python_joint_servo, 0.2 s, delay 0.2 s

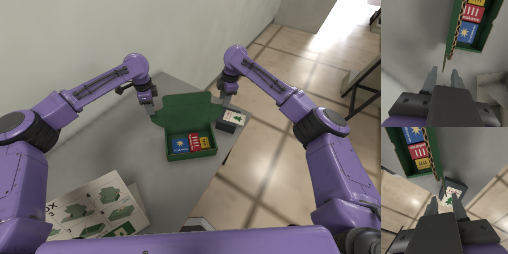R joints 79 26 107 62 -64 -117 -22, 633 -184 237, 0 1 -100, 100 10 0, 36. L joints 88 29 92 73 -57 -108 -6, 600 148 237, 1 -2 -100, -100 -10 -1, 36. Torso joints 824. Base. Head -3 54. Camera 123 -4 749, 58 -3 -81, -5 -100 0
right.servo_j([1.385, 0.458, 1.863, 1.089, -1.120, -2.050, -0.383])
right.gripper.move(0.036)
left.servo_j([1.527, 0.514, 1.597, 1.282, -1.003, -1.878, -0.106])
left.gripper.move(0.036)
torso.move(0.824)
base.move(0.000, 0.000, 0.000)
head.move(-0.050, 0.949)

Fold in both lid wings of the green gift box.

right.servo_j([1.308, 0.439, 1.882, 1.065, -1.216, -1.965, -0.452])
left.servo_j([1.450, 0.515, 1.600, 1.278, -1.093, -1.804, -0.137])
head.move(-0.047, 0.949)
